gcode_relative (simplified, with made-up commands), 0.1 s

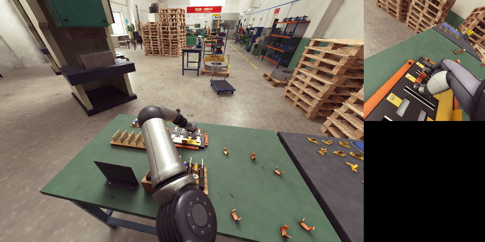R 109 -706 888, 0 -35 -94, -100 1 -1, 13, tips 14 22 104, 13 56 105, 5 38 52, -8 36 47. Base. Head -80 38. Camera 65 -88 1456, 14 -78 -62, -98 -17 0

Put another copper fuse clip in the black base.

G91 G1 X-0.4 Y0.0 Z1.2 A0.0 B0.0 C0.0 S10.3
M100 (thumb) -1.0 -7.0 1.0
M100 (index) -1.0 4.0 1.0
